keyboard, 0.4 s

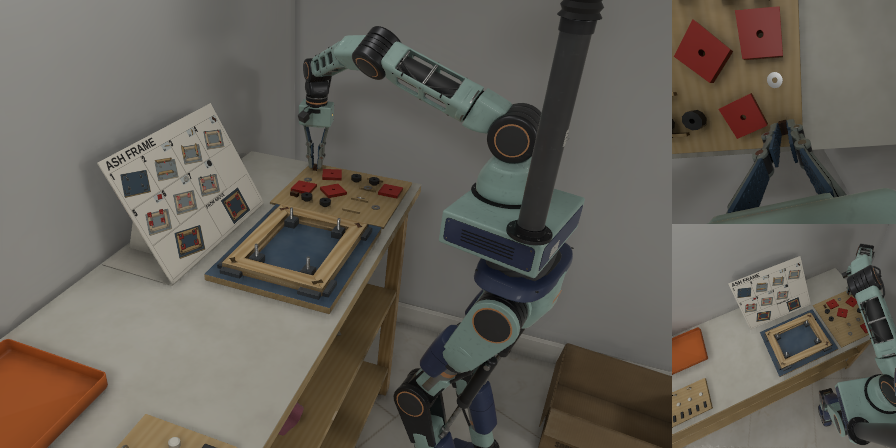R -36 744 1659, 0 100 0, -98 0 18, 13. Base. Camera 772, 2 50 86, 100 -4 0

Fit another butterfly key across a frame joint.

> r16 x6
